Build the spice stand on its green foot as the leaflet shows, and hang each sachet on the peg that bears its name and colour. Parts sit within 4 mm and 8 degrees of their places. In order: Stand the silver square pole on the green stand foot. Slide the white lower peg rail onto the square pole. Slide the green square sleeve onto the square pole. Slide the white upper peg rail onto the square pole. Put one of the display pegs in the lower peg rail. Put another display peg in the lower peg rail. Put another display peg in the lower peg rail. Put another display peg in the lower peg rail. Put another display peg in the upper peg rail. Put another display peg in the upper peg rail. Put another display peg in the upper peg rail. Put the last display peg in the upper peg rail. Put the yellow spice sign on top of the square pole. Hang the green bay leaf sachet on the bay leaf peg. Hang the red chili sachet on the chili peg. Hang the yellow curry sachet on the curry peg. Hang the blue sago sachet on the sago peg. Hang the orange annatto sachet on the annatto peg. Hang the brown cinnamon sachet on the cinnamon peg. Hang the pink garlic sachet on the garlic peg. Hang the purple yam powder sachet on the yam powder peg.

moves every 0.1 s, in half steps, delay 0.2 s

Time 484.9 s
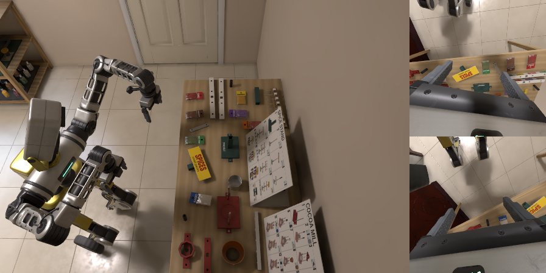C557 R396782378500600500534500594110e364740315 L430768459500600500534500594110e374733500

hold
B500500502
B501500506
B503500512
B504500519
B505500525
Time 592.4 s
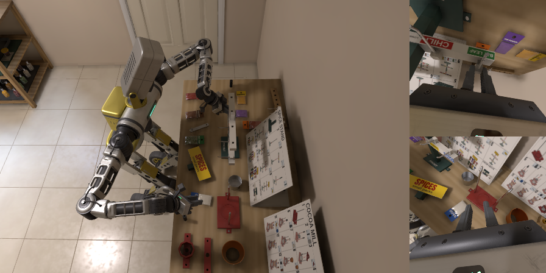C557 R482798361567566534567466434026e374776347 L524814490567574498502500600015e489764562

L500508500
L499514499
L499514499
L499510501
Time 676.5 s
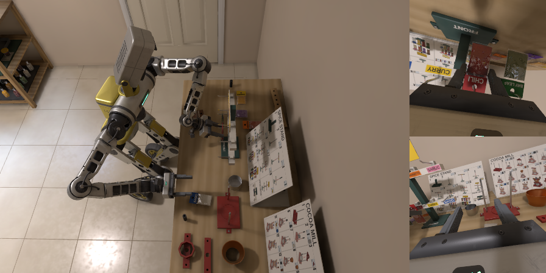C557 R473813384600500499499500400072e359775366 L512826467586551501499500600049e485760524

L499502499
L500506497
L500506497
L500506500500500500523
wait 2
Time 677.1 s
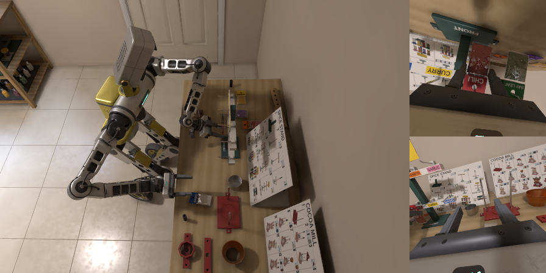C557 R473813384600500499499500400072e359775366 L512827467586551501499500600049e485761524

hold
hold
hold
hold
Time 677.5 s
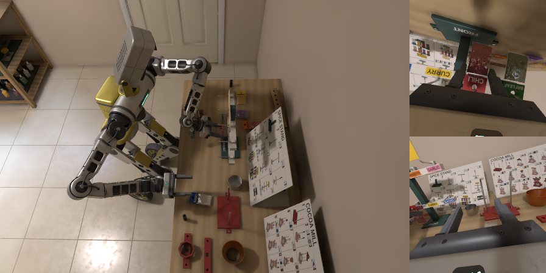C557 R473813384600500499499500400072e359775366 L512828467586551501499500600049e486761524

hold
hold
hold
hold
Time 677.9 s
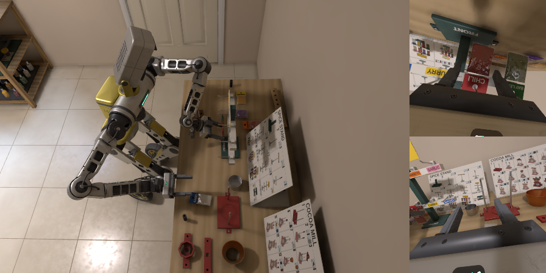C557 R473813384600500499499500400072e359775366 L512828467586551501499500600072e486761524

hold
hold
hold
L497500500
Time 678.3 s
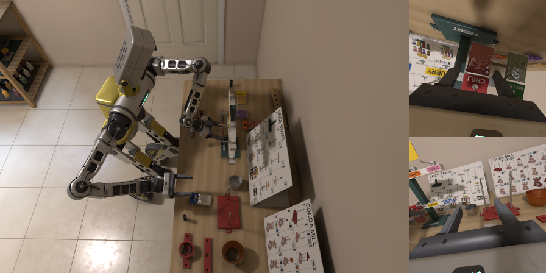C557 R473813384600500499499500400072e359775366 L512827467586551501499500600072e486761524

L489494500
L477486500
L459472501501502501500
L443460505504504504500e492468500
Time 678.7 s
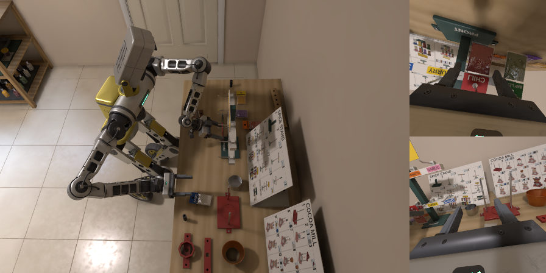C557 R473813384600500499499500400072e359775366 L509826467586551501499500600072e485760524

L449448516510510510500e491454520
L467444529517516514500e494448548
L490444541520520517500e495448575
L505448548520522520500e495456595
